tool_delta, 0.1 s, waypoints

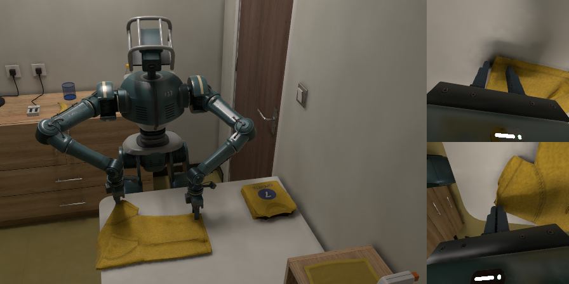R -385 1225 1517, -6 98 21, 39 21 -90, 2. L -38 1283 1507, 1 100 0, 24 0 -97, 36. Base. Camera 2077, 2 51 86, 100 -3 0

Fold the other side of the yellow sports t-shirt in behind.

R500500501499500500498 L500500501500500500493 B500500500
